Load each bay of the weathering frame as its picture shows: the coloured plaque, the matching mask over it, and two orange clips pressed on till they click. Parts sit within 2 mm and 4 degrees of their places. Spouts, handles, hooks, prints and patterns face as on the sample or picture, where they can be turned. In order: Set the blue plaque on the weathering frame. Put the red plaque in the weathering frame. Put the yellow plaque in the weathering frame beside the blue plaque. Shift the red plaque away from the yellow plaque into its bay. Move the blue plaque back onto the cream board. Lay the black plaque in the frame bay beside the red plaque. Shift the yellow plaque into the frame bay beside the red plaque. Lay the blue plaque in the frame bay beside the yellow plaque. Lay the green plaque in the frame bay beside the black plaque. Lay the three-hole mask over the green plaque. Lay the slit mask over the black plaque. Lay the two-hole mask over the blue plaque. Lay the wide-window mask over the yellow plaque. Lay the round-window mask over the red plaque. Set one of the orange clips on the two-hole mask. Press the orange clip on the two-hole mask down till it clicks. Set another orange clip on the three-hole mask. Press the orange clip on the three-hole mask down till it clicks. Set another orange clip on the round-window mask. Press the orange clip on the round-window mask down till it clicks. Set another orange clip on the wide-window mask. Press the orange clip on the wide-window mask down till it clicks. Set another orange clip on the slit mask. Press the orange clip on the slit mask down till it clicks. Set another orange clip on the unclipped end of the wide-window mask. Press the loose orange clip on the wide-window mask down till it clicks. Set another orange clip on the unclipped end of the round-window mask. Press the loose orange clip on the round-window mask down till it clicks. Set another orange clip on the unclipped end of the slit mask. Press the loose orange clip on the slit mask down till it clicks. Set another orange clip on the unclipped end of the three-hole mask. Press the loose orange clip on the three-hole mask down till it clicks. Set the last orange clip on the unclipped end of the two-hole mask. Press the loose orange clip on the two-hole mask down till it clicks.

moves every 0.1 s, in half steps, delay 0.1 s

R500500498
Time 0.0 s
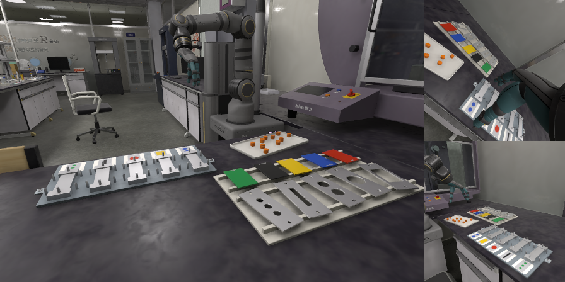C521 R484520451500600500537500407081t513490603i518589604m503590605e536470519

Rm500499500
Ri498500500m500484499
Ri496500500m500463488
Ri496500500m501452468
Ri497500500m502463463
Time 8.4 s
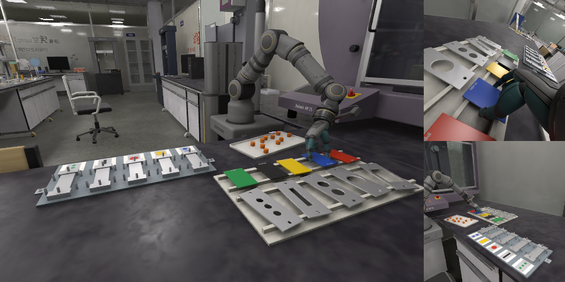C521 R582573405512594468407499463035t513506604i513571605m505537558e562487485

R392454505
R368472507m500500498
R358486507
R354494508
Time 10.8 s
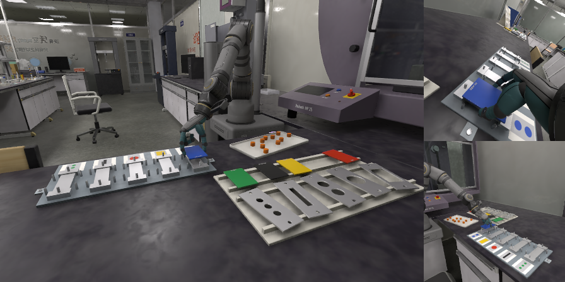C521 R486569410513594469407500463035t513506604i513571605m505538553e531477492

hold
hold
R502500500
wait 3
R500508500499502502500e520504487
R500514500497502505500
R500520500
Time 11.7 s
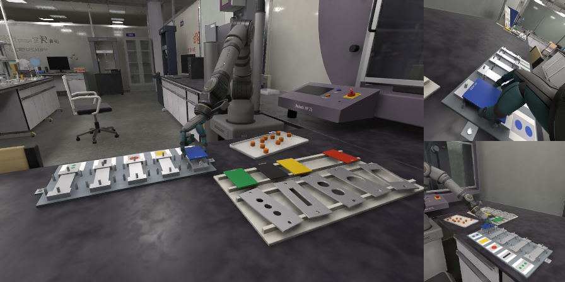C521 R486570410512594468407500463035t513506604i513571605m505538553e531477491

R500522500
R500520500
R500518500
R500514500
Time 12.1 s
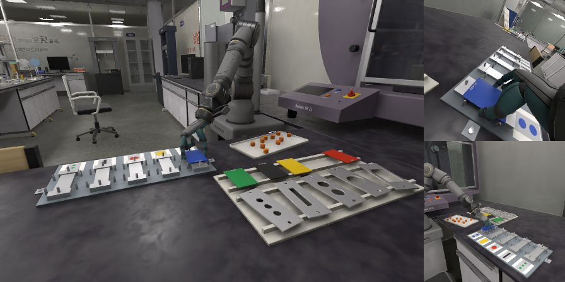C521 R486573410510594468407498464035t513506604i513571605m505538553e536479488

R500510500
hold
hold
hold
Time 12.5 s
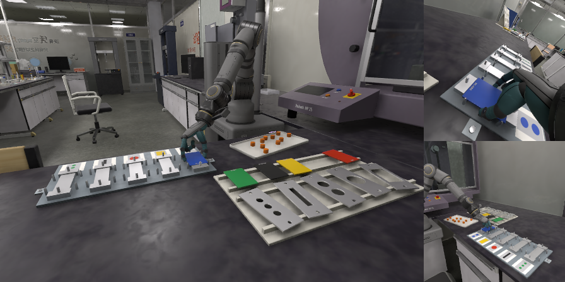C521 R486574410510594468407498464035t513506604i513571605m505538553e538480486

hold
R500498498
R500496498
hold
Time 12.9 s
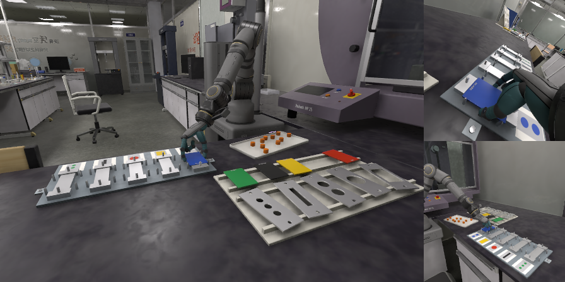C521 R486574410510594468407498464035t513506604i513571605m505538553e538480486

R500498500
R500502500
R500504500
hold
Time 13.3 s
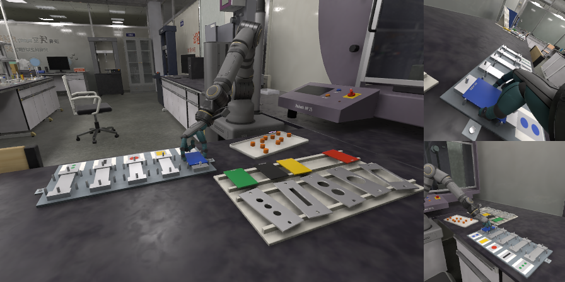C521 R486574410510594467407498464035t513506604i513571605m505538553e538480486

hold
hold
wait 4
R500502500t500508500i500493500
Rt499500500i500499500
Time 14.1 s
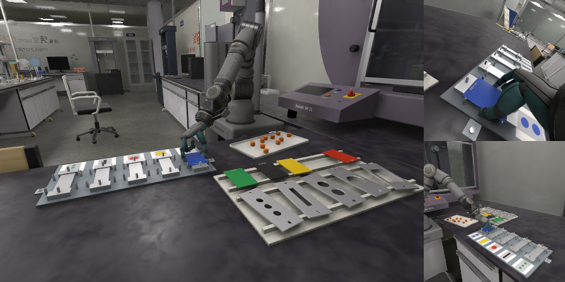C521 R486575410510594468407498464035t513506604i513571605m505538553e538480485

Rt500499500i500501500
R500496500t500498500i500501500
R506474499t500498500i500502500
R518452500t500497500i500502500
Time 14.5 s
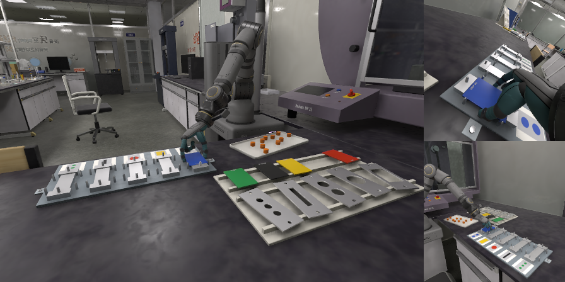C521 R486575410510594468407498464038t513505604i513573605m505538553e538480485

R551442500500498500500t500495500i500507500m500499503
R591448501i500505500m500499506
R622466502500496500500i500504500m500498506
R640482501m500500505
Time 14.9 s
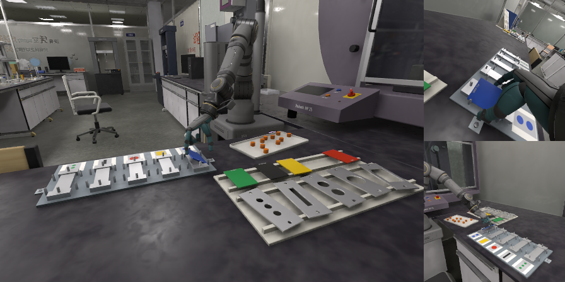C521 R492567410510594467407497464046t512500604i512581605m505537556e536476493

R650496499501494498500i502492502m500500504
R653506496i504484505
R650512499503494495500i503482504
R652508500i502478505
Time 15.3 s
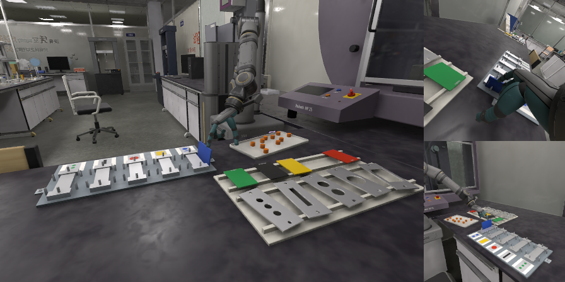C521 R513564410510594467407497463054t512499604i512594601m505536561e540474499

R647500504501494498500i500496501
R645498502i499503500
R645500502502494500500
R643500503
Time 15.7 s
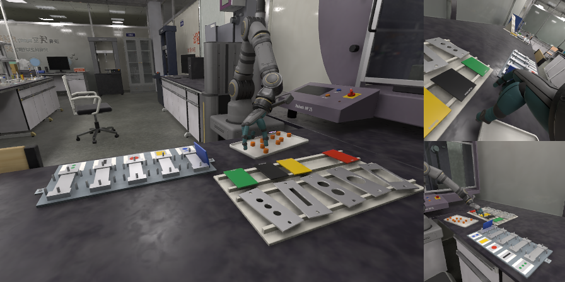C521 R537565411512594468408498460045t513499604i513576606m505536562e544474499

R643500503501496498500
R645498502
R645500502500496498500
R643500505
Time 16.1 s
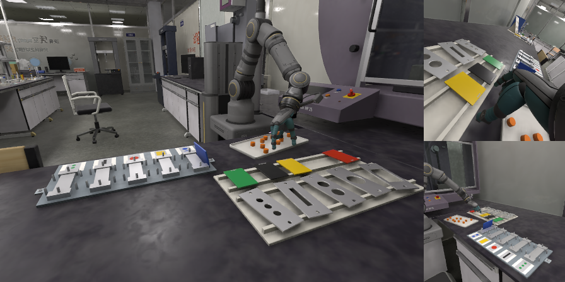C521 R559565411513594469409499458046t513499604i512579606m505536562e550476497

R643500503500496498500
R641500503501496498500
R638502502501496498500
R630506504e562542477
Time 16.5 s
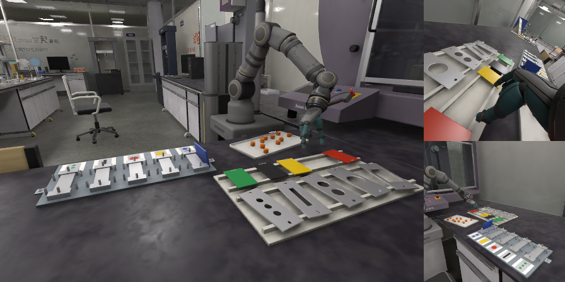C521 R582565411514594469410499457046t513499604i512579606m505536562e558480492

R604514504500496500500
R575520503
R541522500
R520520499
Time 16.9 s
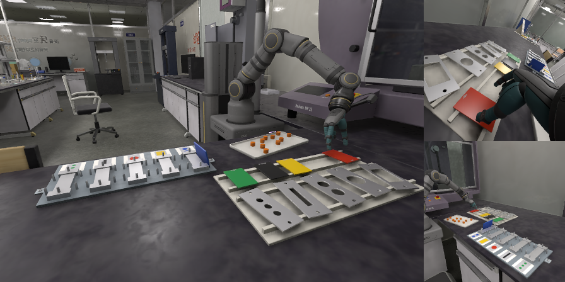C521 R600567412514594470411499455046t513499604i512579606m505536562e567486489

R506514499
hold
hold
hold
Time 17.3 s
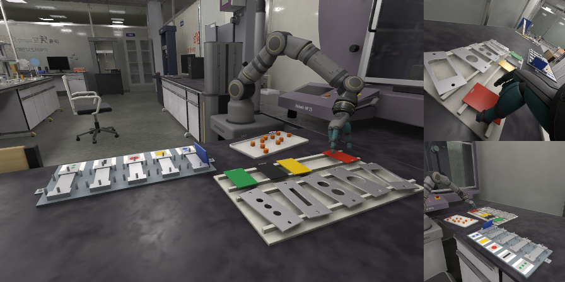C521 R603569412515594470411499455046t513499604i512579606m505536562e569488488

hold
hold
hold
hold
R498498500
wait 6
R498512499500502498500
R497526497
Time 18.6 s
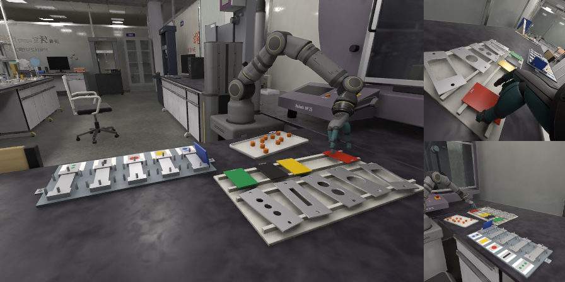C521 R603569412515594470411499454046t513499604i512579606m505536562e568488488

R497532497
R498530499
hold
R500510500
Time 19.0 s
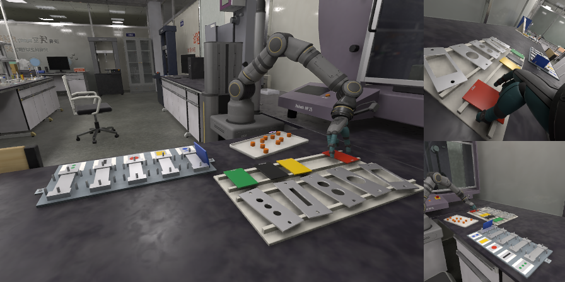C521 R602573412515594470411500455046t513499604i512579606m505536562e569490487

hold
hold
hold
Rt500503500i500499500
Rt500505500i500497500
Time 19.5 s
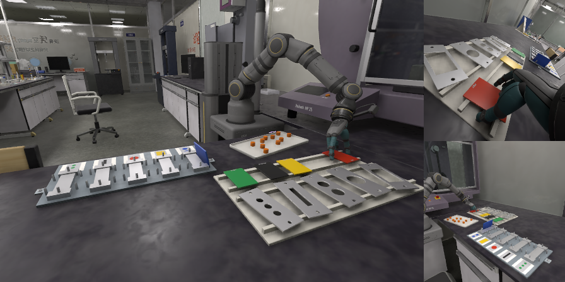C521 R603575412515594469411500455046t513499604i512578606m505536562e570490487

Rt500505500
Rt500505500i500497500
Rt500505500i500497500
Ri500497500
Rt500504500i500497500
Rt500501500i500499500
Rt501506500i501494500m500500499
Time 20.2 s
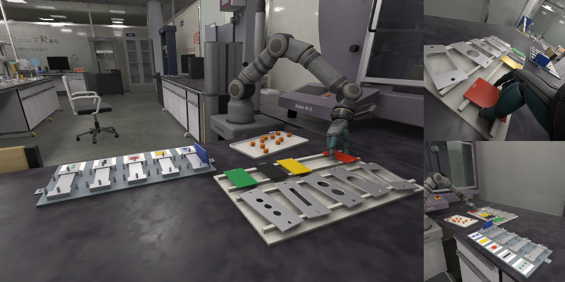C521 R603575412515594469411500455036t513507604i513574606m505536562e570490487

Rt501511500i501489500m500500497
R498496499t501513499i501487499
R498482499t501515499i501486499m500500497
R498464499m500500497
R498448500
R500440500m500500497
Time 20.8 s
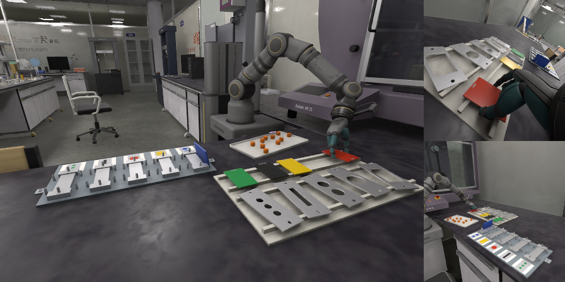C521 R602573412515594469411500455034t513508605i513573605m505536558e569489487

R500454500
R500472500
Rm500500498
hold
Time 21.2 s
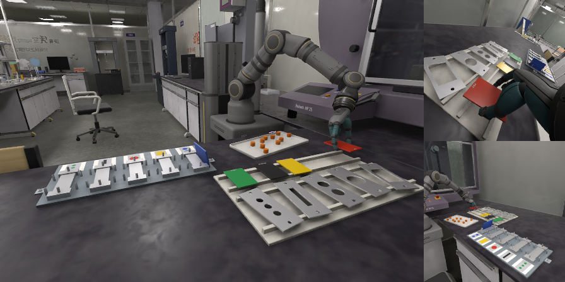C521 R603565412515594469411500455034t513508605i513572605m505536555e567487489

R498498499
hold
Rm500501499
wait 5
B500497500
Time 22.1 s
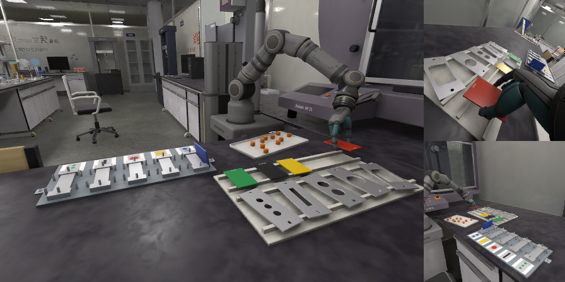C521 R602565412515594469411500455035t513508605i513572605m505537553e567487489

B498489500
B496477500
B494464500
B492453500
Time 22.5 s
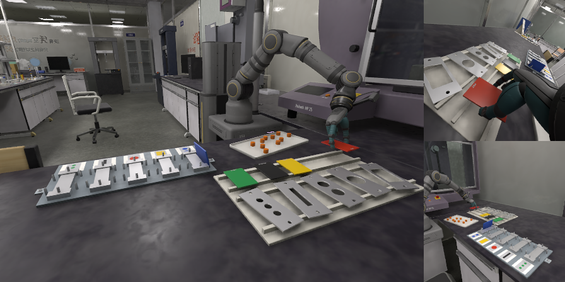C521 R598565411515594469411500455035t513508605i513572605m505537553e562487488

B490445500
B490440500
B489437500
B489436500
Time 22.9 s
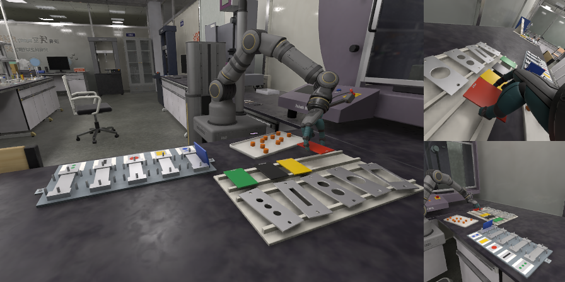C521 R576565406515594469411500455035t513508605i513572605m505537553e540487483

B489438499
B490442499
B492450500
B493459500
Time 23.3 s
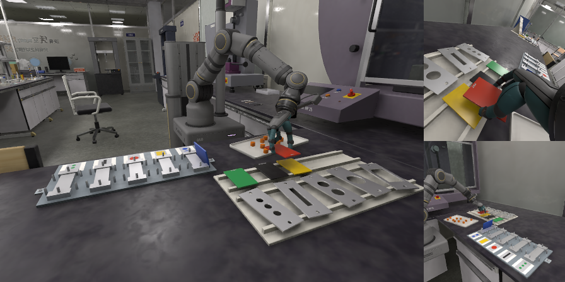C521 R549565401515594469410500455035t513508605i513572605m505537553e514487478

B495470500
B497483500
hold
R504500501500500500500
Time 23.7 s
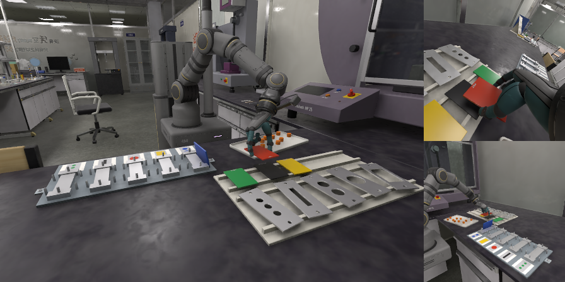C521 R535565398516594469411500455035t513508605i513572605m505537553e500487475

hold
hold
hold
R471500499
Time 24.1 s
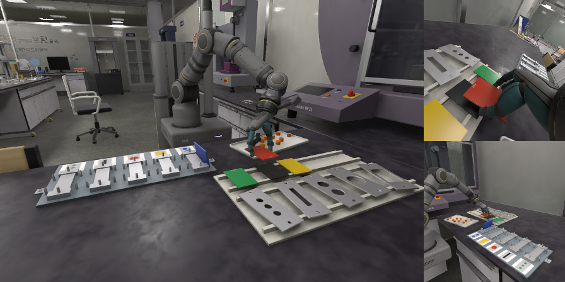C521 R536565398515594469411500455035t513508605i513572605m505537553e501487475

R441500496500502500500
R402498495
R377498493500504500500
R361498494500504500500
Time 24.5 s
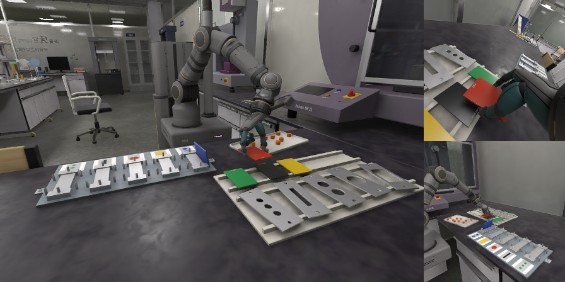C521 R529565397515594469410500456035t513508605i513572605m505537553e497484476

R355498494500504500500
R352500492500504500500
R352500492500504500500
R352500492502504501500
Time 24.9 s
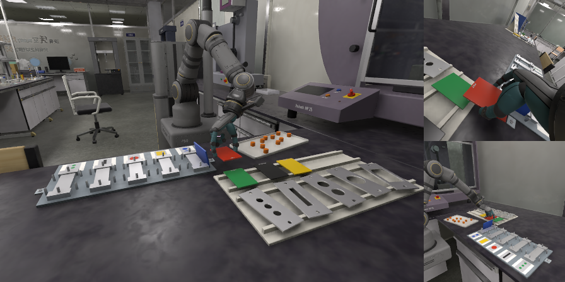C521 R507565396515594469409500458035t513508605i513572605m505537553e488478480

R344500492502506501500t498521498i500493500
R351500495t500517498i500489499
R351502495500504502500t497516498
R346502494500504502500t492518498i501488499
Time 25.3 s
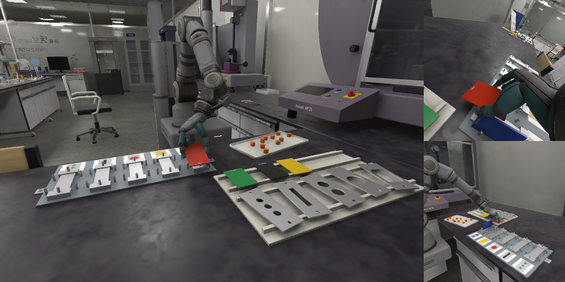C521 R485564395514594469409501459035t520506604i513570605m505537553e481475483

R354500492500504500500i502486499
R358502493500504500500t500515498i502485499
R363504494498504500500
R388512496
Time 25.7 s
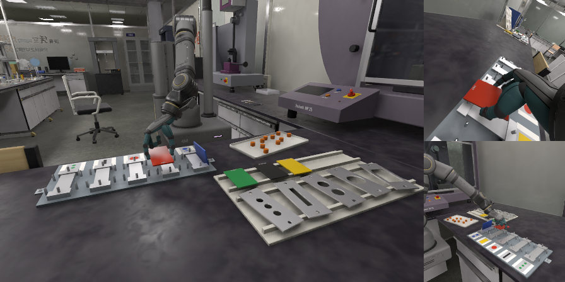C521 R461565394514594469408501461034t511508604i513573605m505537553e475474484

R419518497
R452520497500502500500
R477520497
R491514498
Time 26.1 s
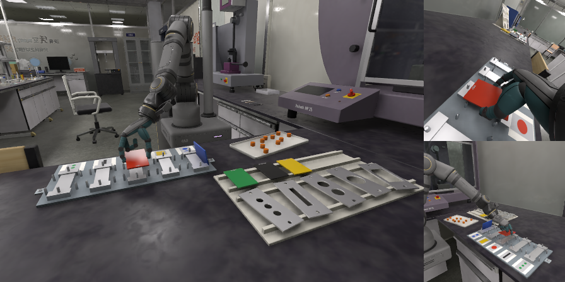C521 R446567394513594468407500462034t512508604i513573605m505537553e472475481

R498508499
hold
hold
hold
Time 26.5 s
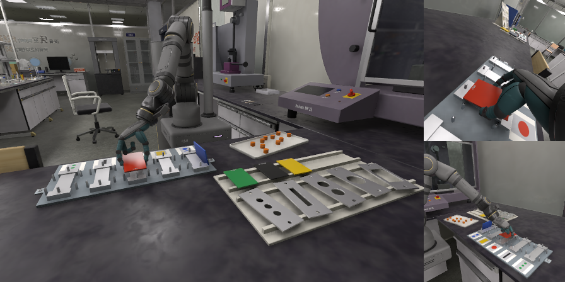C521 R445569393513594468407500463034t512508604i513573605m505537553e472476480

Rt502515499i500485499
hold
hold
R502500500
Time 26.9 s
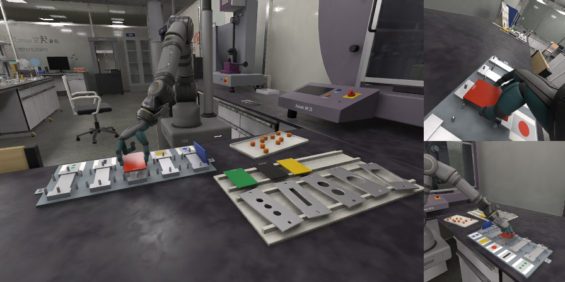C521 R445569393513594468407500463034t513508604i512573605m505537553e472476480

hold
hold
hold
hold
R500504500491500498500
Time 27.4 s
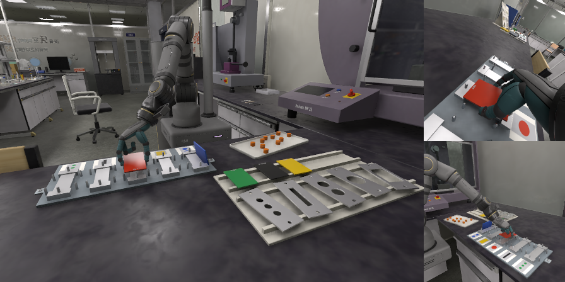C521 R445569393513594468407500463034t513508604i512573605m505537553e473476480

R500508502485500497500
R501510504483500496500e520502499
R501510504485498496500
R500510502
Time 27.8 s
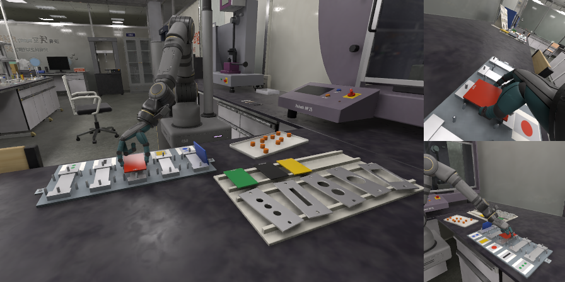C521 R445570393514592463407499463034t513508604i512573605m505537553e474476480

R500508500
R500512500
R500516500
R500520500
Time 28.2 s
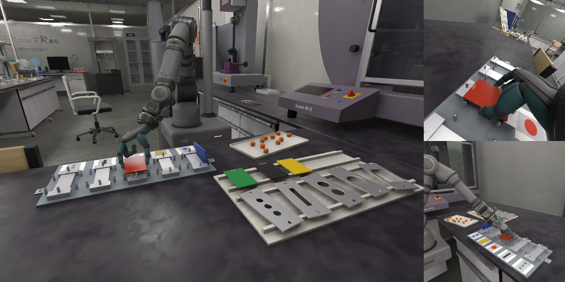C521 R445571394515590459407499462034t513508604i512573605m505537553e476476479

R500518500
R500514500
R500510500
hold
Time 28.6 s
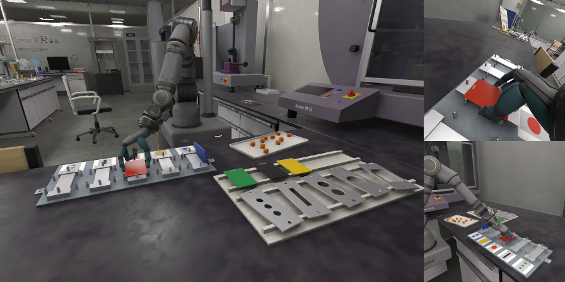C521 R445574394515590459407499462034t513508604i512573605m505537553e477477477

hold
hold
hold
R500502498t499511499i501489500
Rt500504500i501496500
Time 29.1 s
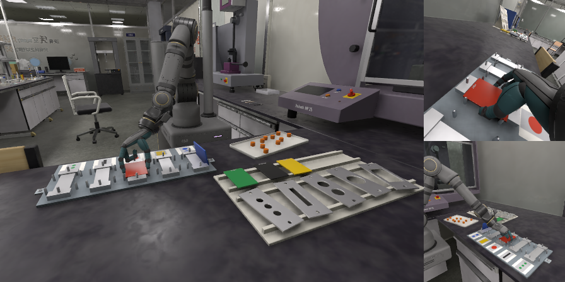C521 R445575394515590459407499462034t513508604i512573605m505537553e477477477

Rt500499500i500501500
R502494500t500499500i500501500
R508472498t500498500i500502500
R522448499t500498500i500502500
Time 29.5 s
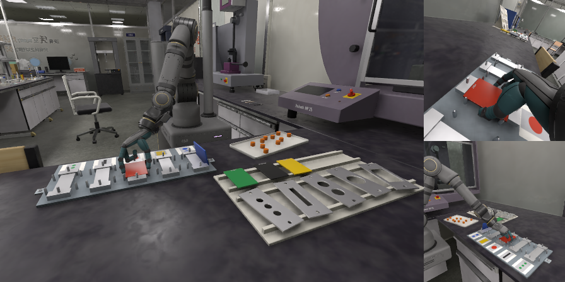C521 R446575394515590459407499462037t513506604i512575605m505537553e477478476

R560440500502502500500t500494500i500505500m500500501
R599448501t500493500i500506500m500499505
R632468503504502501500t500495500m500498506
R651486503506502501500i501499501m500499506
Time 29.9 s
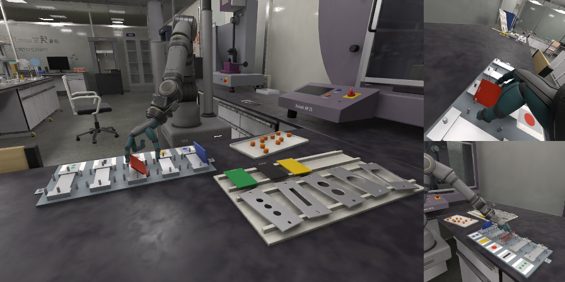C521 R455566394515590459407499463047t513501604i512583605m505537556e476475483

R655494502i501498501m500500505
R655498502504502501500i500497500
R657500503504500501500i500493501
R655500504504502501500i500497500
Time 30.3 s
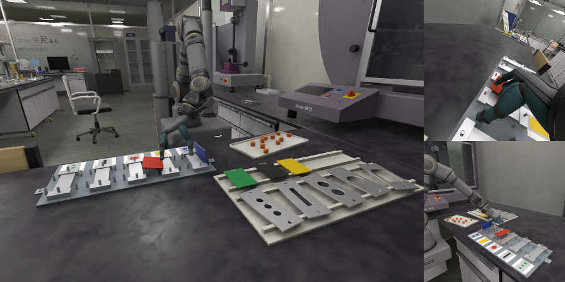C521 R479565394514591461407499464047t513499604i513581605m505536561e481475484

R653500504504502501500
R653500502504502499500m500500501
R653500502506502499500
R653498502
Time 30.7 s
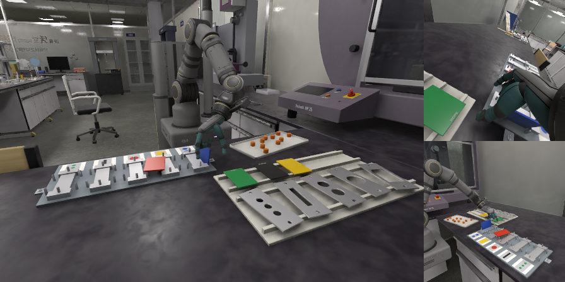C521 R503565394513592463406499466046t513499604i513579605m505536562e488478480

R655498502504502501500
R653500502504502501500e573556472
R653500502504502501500e578566473
R653500504504502499500
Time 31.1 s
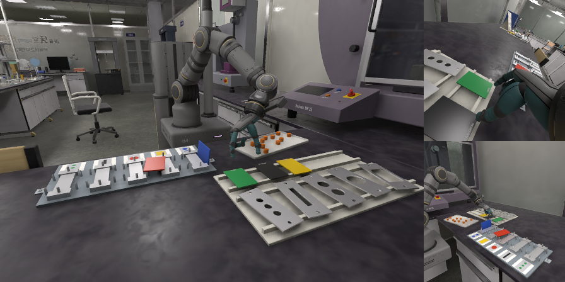C521 R527565395512593465406499467046t513499604i513579605m505536563e498485475

R651502503504502499500
R645504502
R618512502502502500500
R587518502502500500500
